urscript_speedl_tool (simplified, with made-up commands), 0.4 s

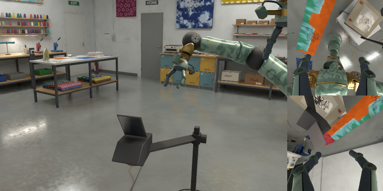R 98 182 864, -41 84 -37, 59 -6 -80, 51, tips 0 -31 97, 0 31 97. L 261 50 488, 0 100 0, -19 0 98, 83, tips 0 50 96, 0 -49 97. Camera 1505, 0 25 97, 100 -1 0

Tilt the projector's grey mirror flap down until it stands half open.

right: speedl(in_tool([0.001, -0.079, 0.152, 0.00, -0.58, -0.35]), a=5)
right: rq_move(99)
right: set_thumb([0.000, 0.000, 0.000])
right: set_index([0.000, 0.000, 0.000])
left: speedl(in_tool([0.000, 0.000, 0.000, 0.00, 0.00, 0.00]), a=5)
left: rq_move(0)
left: set_thumb([0.000, 0.000, 0.000])
left: set_index([0.000, 0.000, 0.000])
